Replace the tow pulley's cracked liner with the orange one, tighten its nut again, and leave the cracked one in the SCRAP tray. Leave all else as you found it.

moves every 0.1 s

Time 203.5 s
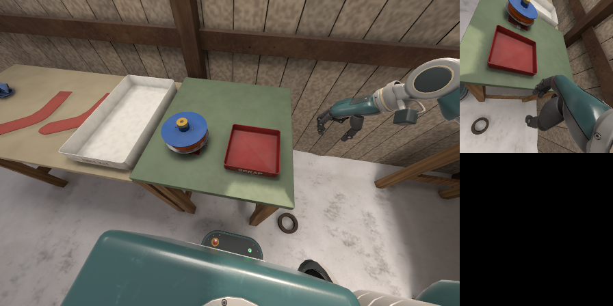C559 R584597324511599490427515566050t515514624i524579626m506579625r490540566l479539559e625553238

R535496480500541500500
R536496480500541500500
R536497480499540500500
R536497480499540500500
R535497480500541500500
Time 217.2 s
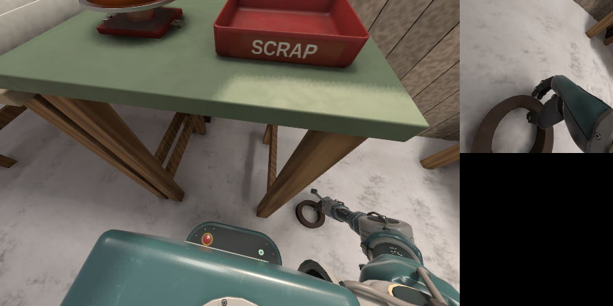C559 R629734299488599491580515558037t515521624i524573625m506574625r490540566l478539560e598610253

Rt500513500i500488500m500488500
Rt500503500i500497500m500497500
Rt501508497i499496498m500497498r500500499l501500499
Rt502520493i498491497m499492496r500500497l501500497
Rt503530488i498485495m499486494
Rt503528489r500500497l501500497
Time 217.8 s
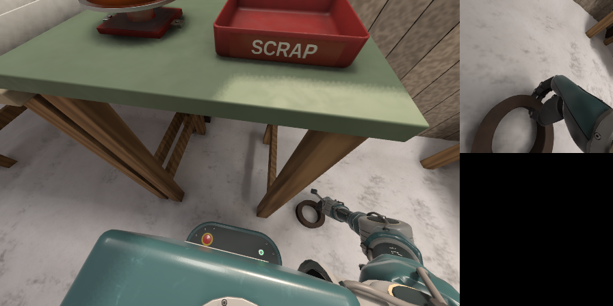C559 R629734299488599491580515558018t515531624i524564625m506564625r490540563l479539557e597610253

Rt504529488i498484494m500486494r500500497
R500497500i498484495r500500497l500500498
R500494499r500500497l500500498
R500489499r500500497l500500498
R500481500e519481495
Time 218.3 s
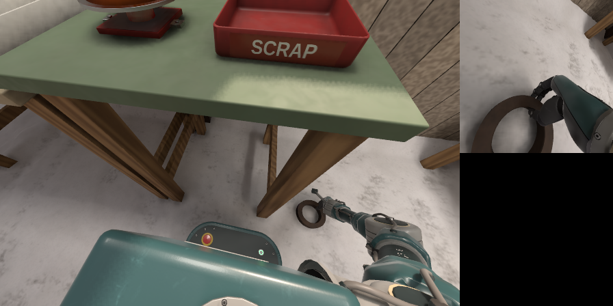C559 R629733298488599491580515558019t515531624i524563625m507564625r490540559l479539554e600609252

R499473500r500501498l500501498e525474494
R499461500e532465490
R499451499e534458485
R500442500m498487495r499501499l500501499e533453482
R499438499e529453480
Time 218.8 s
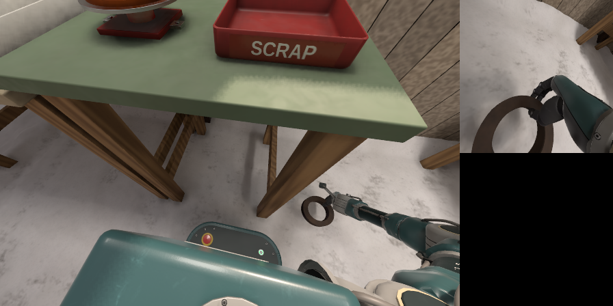C559 R629709299489599492580514558019t515530624i524563625m506564625r490541557l478541552e615590245

R499435499e525454477
R499434500r500501499l500501499e520456475
R499435500e515461474
R498435500e511465472
R499435500e508467470
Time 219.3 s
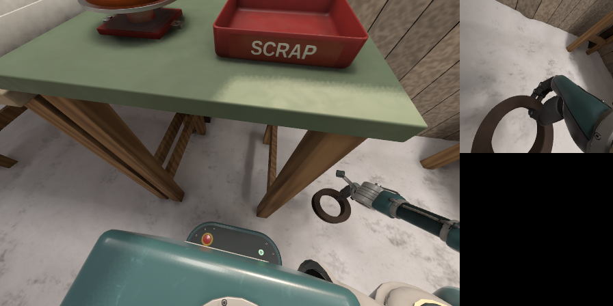C559 R629676299489599491580514558018t515530624i524563625m506564625r490542556l478542551e625568231

R499435500
R499436500
R499435500
R500435500
R500435499
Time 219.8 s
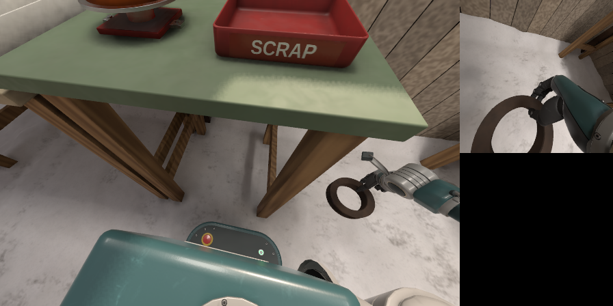C559 R629643299488599491580515558018t515530624i524563625m506564625r490542556l478542551e626556215

R499436499
R499435500
R499437500
R500439500
R499447500
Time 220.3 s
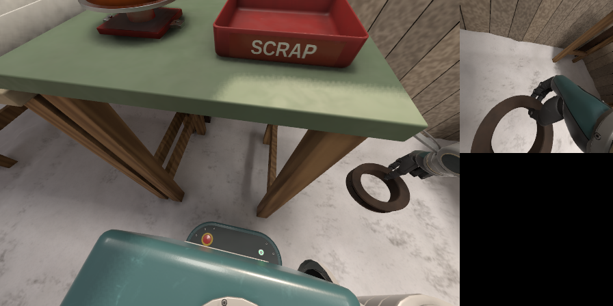C559 R629615299488599491580515558018t515530624i524563625m506564625r490542556l478542551e624551206

R499457500m500488495r500501500
R499470500
R500479500
R499486500
R499491500
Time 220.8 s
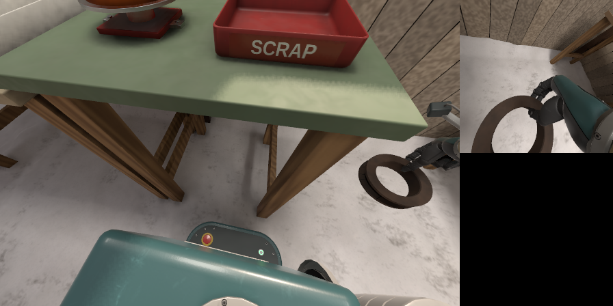C559 R629600299488599491580515558019t515530624i524563625m506564625r490543556l478542551e624551205

hold
hold
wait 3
R499499499i497484494m500489496
hold
hold
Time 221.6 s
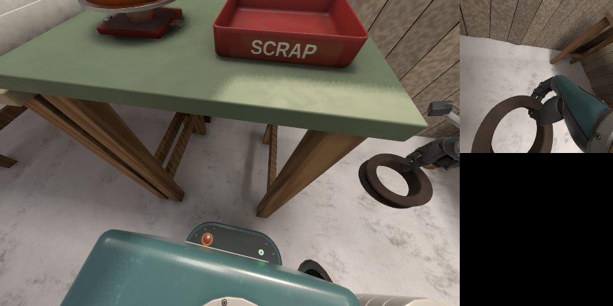C559 R629600299488599491580515558019t515530624i524563625m507564625r490543556l478542551e624551205

hold
R499497499
R499495499e500499500
R499492500e500496500
R499488500e500491500
R499485500e500487500
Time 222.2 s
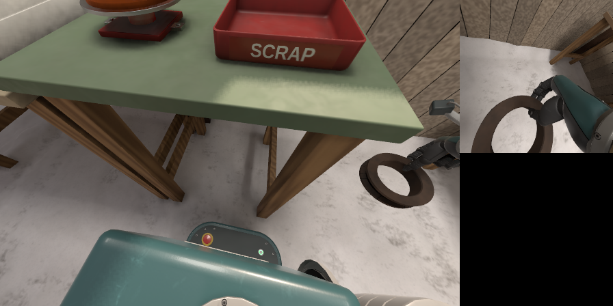C559 R629599299488599491580515558019t515530624i524563625m507564625r490543556l478542551e624551205

R499482500e500485500
R499479500e501485499
R499479500e500485500
R499481499e500485499
R499483499e500485499
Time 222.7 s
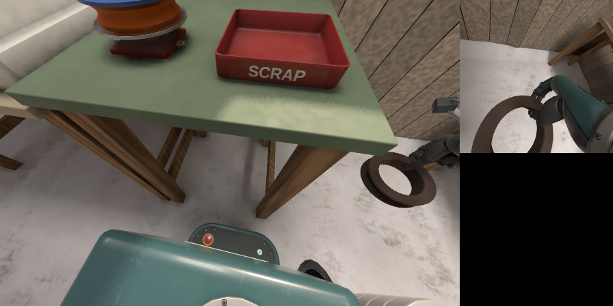C559 R629597299488599491580515558019t515530624i524563625m507564625r490543556l478542551e624551205

R499483499e500485499
R499483500e500485500
R499483500e500485500
R499484500e500485500
R499484499e500485499
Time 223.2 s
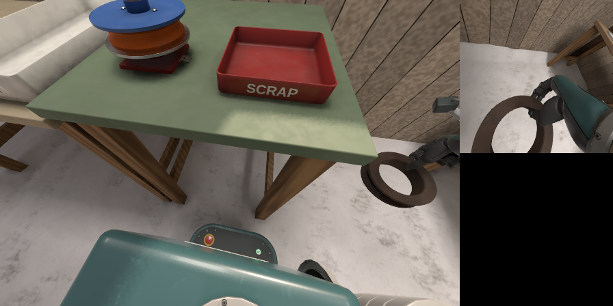C559 R628597299488599491580515558019t515530624i524563625m507564625r490543556l478542551e624551205

R499484499e500485499
R500484500e500485499
R500482500e500485500
R499484500e500485500
R498484499e500485499
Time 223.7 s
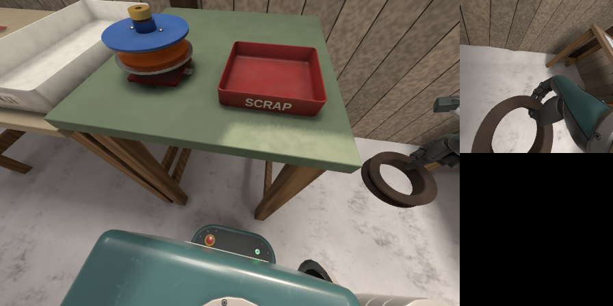C559 R629597299488599491580515558019t515530624i524563625m507564625r490543556l478542551e624550205

R499484499e500485499
R499483499e500485499
R499483500e500485500
R499483500e500485500
R499484500e500485499
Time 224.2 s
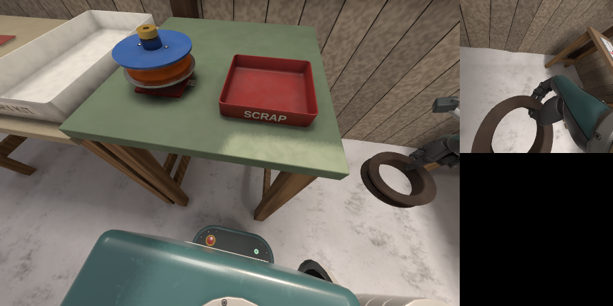C559 R628597299488599491580515558019t515530624i524563625m507564625r490543556l478542551e624550205

R499484499e500485499
R499482499e500485499
R499483499e500485499
R499483500e500485499
R499483500e501485499
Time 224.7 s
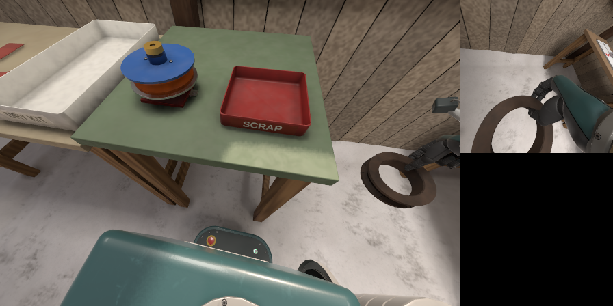C559 R628597299488599491580515558019t515530624i524563625m507564625r490543556l478542551e624550205

R499482500e500485500
R499483499e500485499
R499483499e500485499
R499484499e500485499
R499484500e500485500
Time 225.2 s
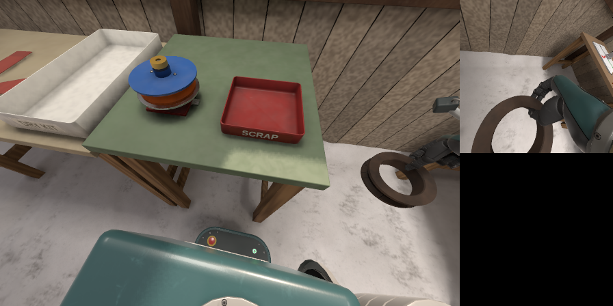C559 R628597299488599491580515558019t515530624i524563625m507564625r490543556l478542551e624551205

R499483500e500485500
R499483500e500485499
R499483499e500485499
R499484499e500485499
R499483499e500485499
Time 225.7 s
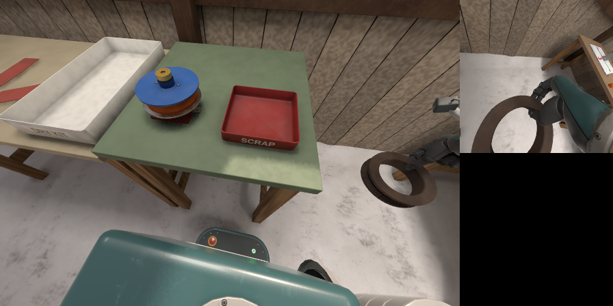C559 R628597299488599491580515558019t515530624i524563625m507564625r490543556l478542551e624550205

R499483499e500485499
R499484499e500485499
R499484500t504530487m499490497e500485500
R499483500e500485500
R498482500e500485499
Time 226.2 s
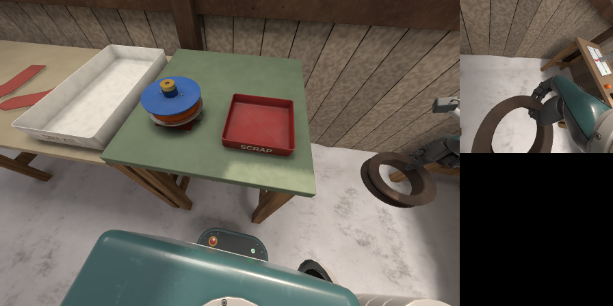C559 R629597299488599491580515558019t515530624i524563625m506564625r490543556l478542551e624550205

R498484499e500485499
R499485499e500485499
R499484499e500485499
R499483500e500485499
R499482500e500485499
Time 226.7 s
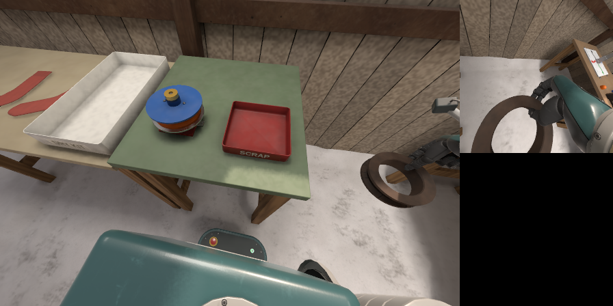C559 R628597299488599491580515558018t515530624i524563625m506564625r490543556l478542551e624550205

R499483499e500485499
R499483499e500485499
R498483499e500485499
R498483500e500485499
R499483500e500485499
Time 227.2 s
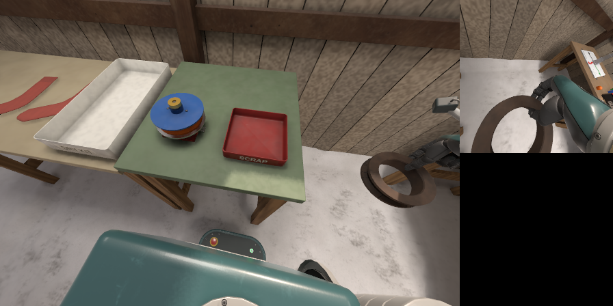C559 R628597299488599491580515558018t515530624i524563625m506564625r490543556l478542551e624550205

R499483500e500485499
R499483499e500486499
R498485499e500487499
R499486499e500487499
R499486499e500487499
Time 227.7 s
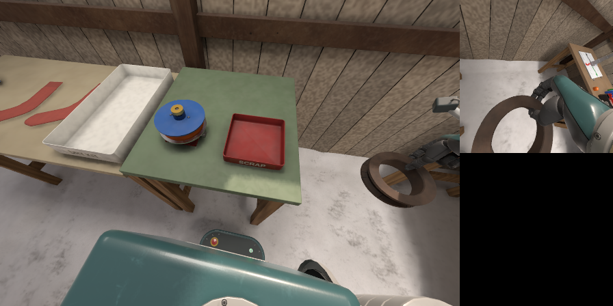C559 R628597299488599491580515558018t515530624i524563625m506564625r490543556l478542551e624550205

R499485499e500487499
R499485499e500487499
R499484500e500486499
R499484500e500486499
R498485500e500486500
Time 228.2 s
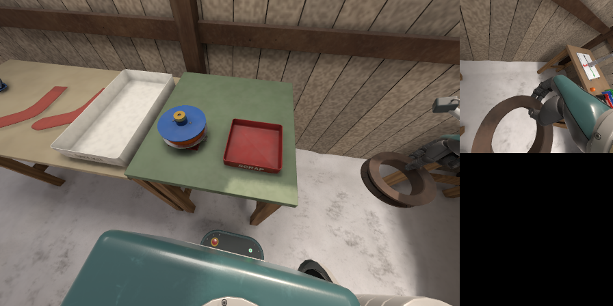C559 R628597299488599491580515558018t515530624i524563625m506564625r490543556l478542551e624550205

R498486499e500487500
R498488499e500487499
R499492499e500488499
hold
hold
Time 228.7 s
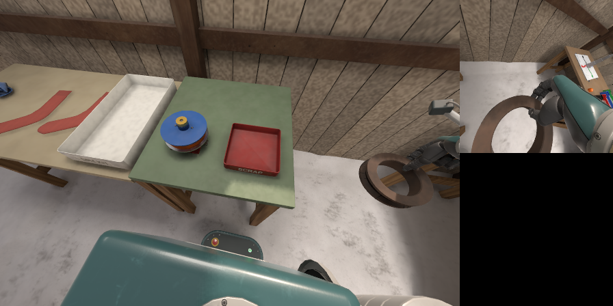C559 R628599299488599491580515558018t515530624i524563625m506564625r490543556l478542551e624550205

Re500500500
hold
hold
R497497500
R496497500
R492497502
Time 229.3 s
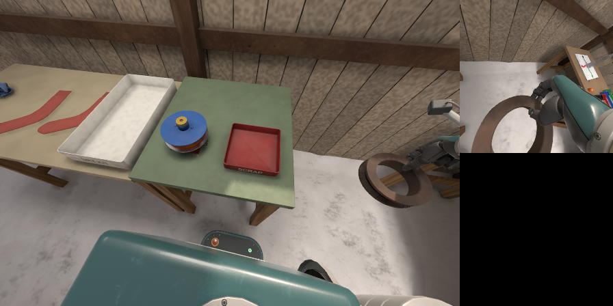C559 R628599299488599491580515558018t515530624i524563625m506564625r490543556l478542551e624550205

R487498504
R479498508500500501500
R472497511
R460496516499501501500
R451496520e505502537
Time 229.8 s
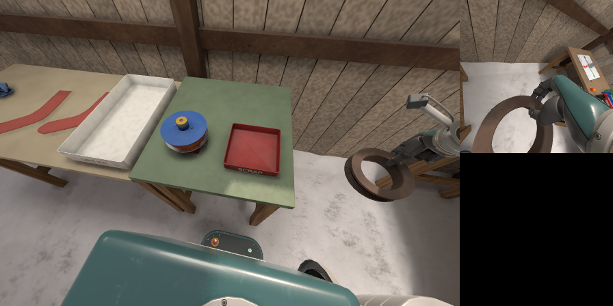C559 R616598304488599491580515557018t514531624i524563625m506564625r490543556l478542551e625552213

R444496523
R441495524
R440496524e498499557
R440495525500501502500e493494560
R440495524
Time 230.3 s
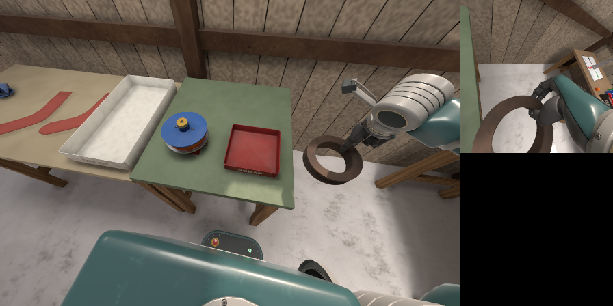C559 R587598316487599491581515557018t514531624i524563625m506564625r490543556l478542551e625553241

R440496524
R440496524499500501500
R439496524
R439496524499500502500
R440498524
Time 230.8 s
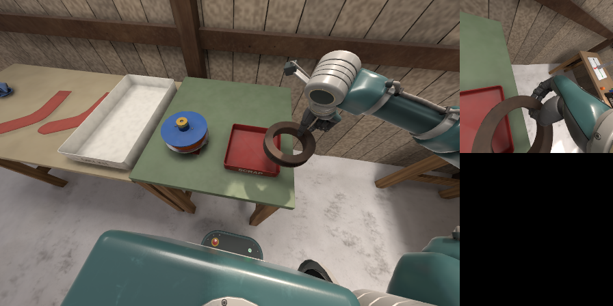C559 R560596327487599491581516556019t515531624i524563625m506564625r490543556l478542551e611554273

R444505522499501501500
R450513519
R465521513500501501500
R480524508
R493521502
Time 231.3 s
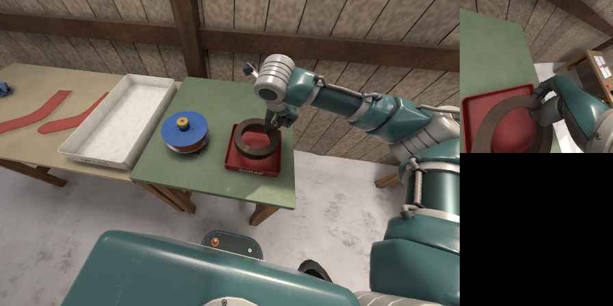C559 R536604337486599490582517555019t515531624i524563625m506564625r490543556l478542551e596559290

R498515500
R499508499
R499503499
Re500451502
R499499499i497483493
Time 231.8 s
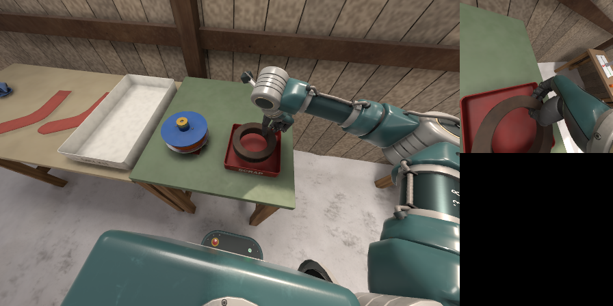C559 R535609337486599491582517555019t515531624i524563625m506564625r490543556l478542551e595561290

Re500451502
Re500450503
hold
hold
R499501499
R499504499e500496500
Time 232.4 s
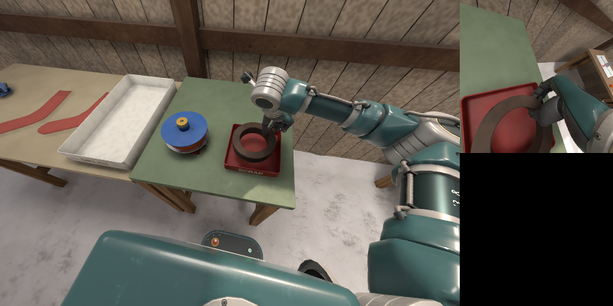C559 R535609337486599491582517555019t515531624i523564625m506564625r490543556l478542551e595562290

R498513499e499494501
R498519500e500491501
R499523500e499495501
R500520500
R499515499
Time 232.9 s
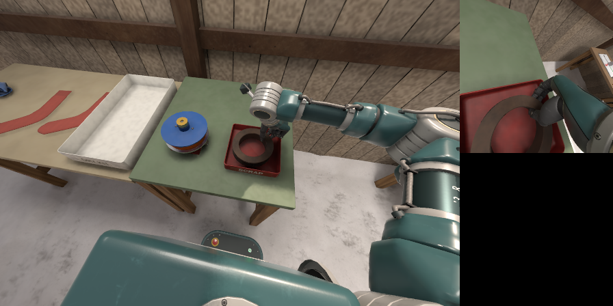C559 R535619337486599491582517555019t515531624i523564625m506564625r490543556l478542551e595559290

R499510499
R499505499
R499502499
R499500499
hold
